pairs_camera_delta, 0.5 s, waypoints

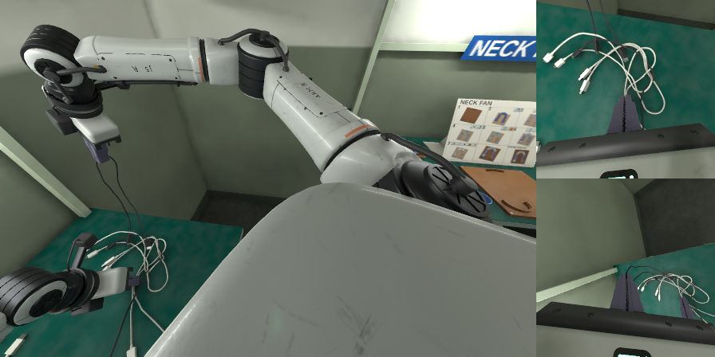R -427 -57 457, -47 47 75, 71 71 0, 2. L -375 285 493, -8 44 89, 97 -15 17, 2. Base. Head -59 42. Camera 558, 0 -74 -67

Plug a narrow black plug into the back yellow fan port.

R: position x=+0 y=-4 z=-5 rotation rx=+0.0 ry=-0.2 rz=+0.2 grip=-2 | L: rotation rx=+0.0 ry=-0.1 rz=+0.0 grip=-2 | base forward=+0 left=+0 turn_left=+0.0 | head pan=+0.1 tilt=+0.0
